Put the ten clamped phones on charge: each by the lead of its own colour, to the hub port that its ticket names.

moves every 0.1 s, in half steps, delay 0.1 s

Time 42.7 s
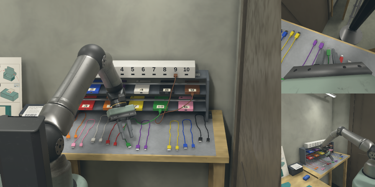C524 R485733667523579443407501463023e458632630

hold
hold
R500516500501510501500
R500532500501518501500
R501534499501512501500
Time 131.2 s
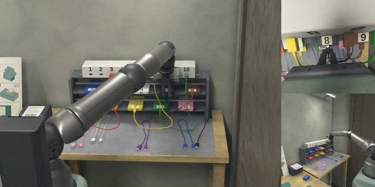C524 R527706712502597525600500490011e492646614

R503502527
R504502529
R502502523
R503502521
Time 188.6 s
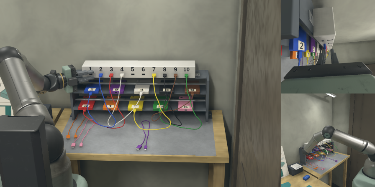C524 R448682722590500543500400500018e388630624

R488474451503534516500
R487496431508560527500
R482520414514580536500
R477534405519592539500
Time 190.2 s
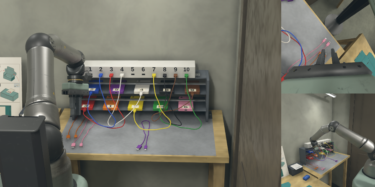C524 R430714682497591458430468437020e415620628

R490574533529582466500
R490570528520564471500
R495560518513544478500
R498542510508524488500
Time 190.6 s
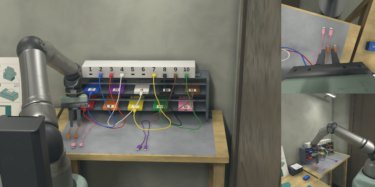C524 R428729688500597477402496481020e408622628

R498524504503508495500
R501510501
hold
R500500500
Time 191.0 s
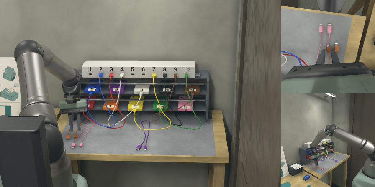C524 R428734689503598479401500488020e404626629

hold
R500502500
R499514501
R497526500
R497528500
R500522500
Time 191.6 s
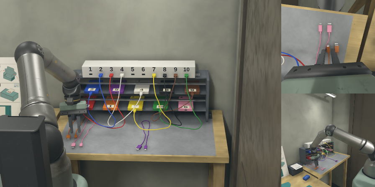C524 R428737689503598479401500488020e404628630

R500514500
hold
hold
R500500500500498500480
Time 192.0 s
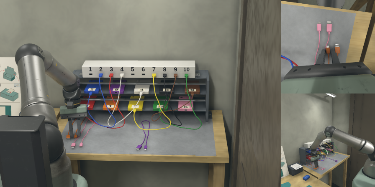C524 R428740689503598479401500488020e404630631

hold
hold
hold
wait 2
R500490500
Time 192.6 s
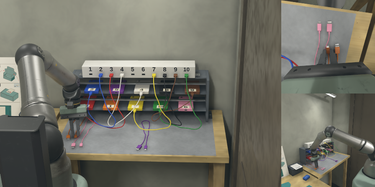C524 R428740689503598479401500487011e404630631

R500476500
R500452500
R503432500500496500500
R508422500500480500500
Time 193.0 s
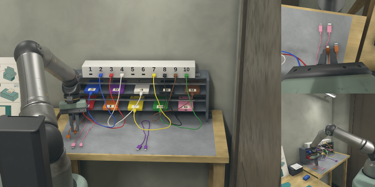C524 R428733689503598479401500487011e404627630

R517424501499460501500
R528432502499434501500
R535440503500412500500
R540450502500404500500
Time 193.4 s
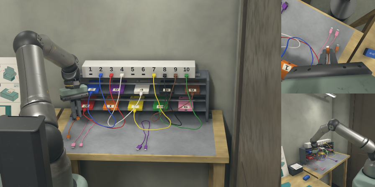C524 R433717690510598482414500450011e406617624

R541462504499400499500
R542476505500400500500
R539488505500400500500
R541496504500398500500
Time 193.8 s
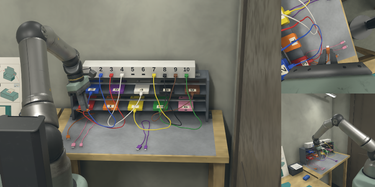C524 R442709690520598494472500404011e412607619

R541500504500398500500
R541498504500400500500
R541496504500400500500
R541496504500400500500
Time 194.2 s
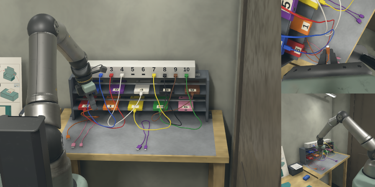C524 R450709691519598510548500412011e423600614

R541496504500400500500
R538498506500404500500
R533506513499416501500
R525528528500440500500
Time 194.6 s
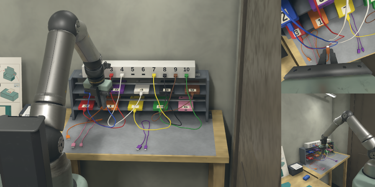C524 R459709692507598520594500467011e440597609

R518548541500466500500
R509552549500484500500
R507546550
R505532544
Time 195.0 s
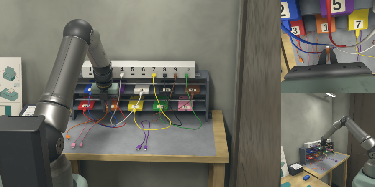C524 R463718702502598521600500490011e450606616

R504518537
R503510527
R502506517
hold
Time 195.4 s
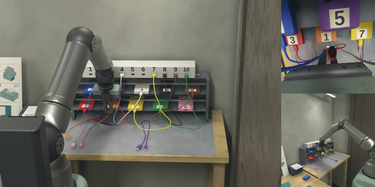C524 R463722709502598521600500490011e451614622

hold
hold
hold
hold
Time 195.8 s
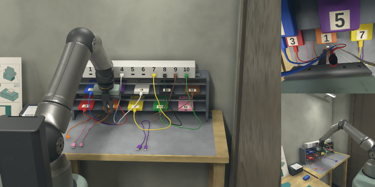C524 R463722709502598521600500490011e451615623

hold
hold
hold
hold
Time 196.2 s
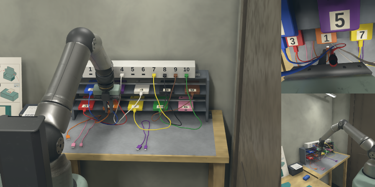C524 R463722709502598521600500490011e451615623

R501500504
R502500509
R501502510
R501500510
R501500510
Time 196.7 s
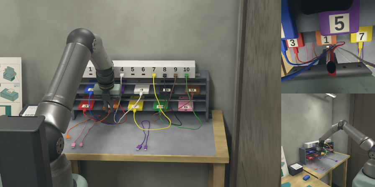C524 R464722711502598521600500490011e451616623

R501500513
R500500518503500500500
R503500524
R503500530
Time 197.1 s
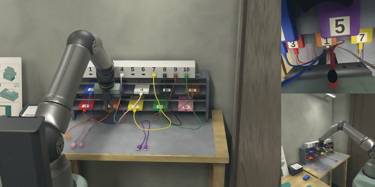C524 R464722712502598519599500490011e451618624

R502500533
hold
hold
R501498516
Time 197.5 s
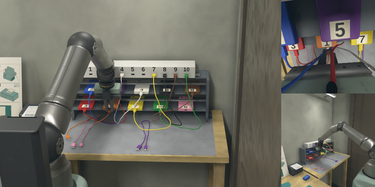C524 R464723713502598518599500490012e451619625

R501498510
R501498507
hold
hold
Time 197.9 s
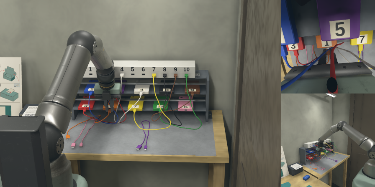C524 R464723713502598520600500490011e451618625

R500498500
R498498491
R498498483
R500498482
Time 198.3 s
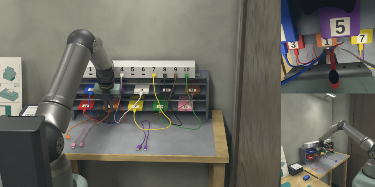C524 R464722712502598522600500490011e451617624

R501500489
hold
hold
hold
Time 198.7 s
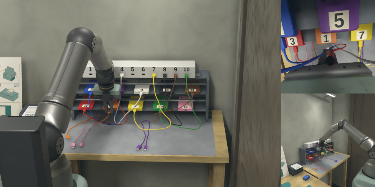C524 R464722710502598522600500490011e451615622

R498500489
R497500476
R497494455500502500500
R494492433500510500500
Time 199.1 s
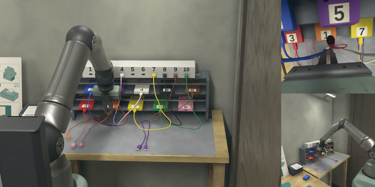C524 R463722706502598522599500490011e451613621

R489496413500530500500
R487506402499552501500
R487516402497574500500
R488524409497590500500
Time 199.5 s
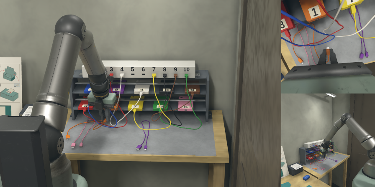C524 R461722686508598520592501461011e445601613

R487526426500596500500
R490528444500596500500
R492530464497586500500e438522521
R495532480497570500500
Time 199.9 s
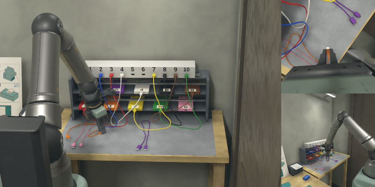C524 R458728671519598510544500410011e426599613

R498532491500544500500
R497534497500520500500
R499534499
R500532500
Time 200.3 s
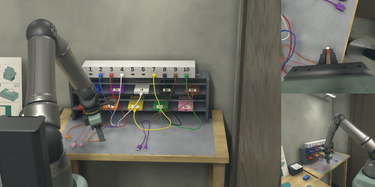C524 R458736669521598503516500401011e420605619

R500524500
R500516500
hold
R500500500500500500512
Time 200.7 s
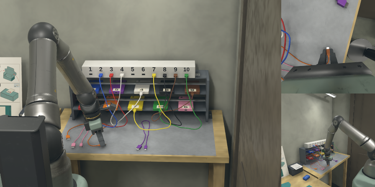C524 R458740669521598503517500401011e420609621

R500500500
hold
hold
hold
